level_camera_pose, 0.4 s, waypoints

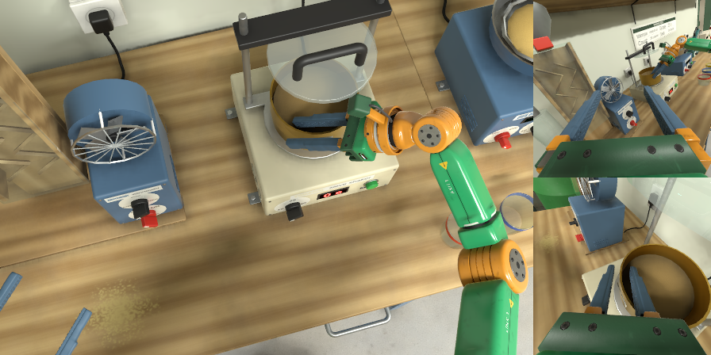R 45 815 361, -78 57 24, 29 1 96, 28. L -261 661 78, 42 7 90, 88 23 -43, 80. Camera 989, -1 94 33, 100 1 0
R511704340422557524529501596028 L435665270542507590588523457080

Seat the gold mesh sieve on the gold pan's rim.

R516699339422557524529501596028
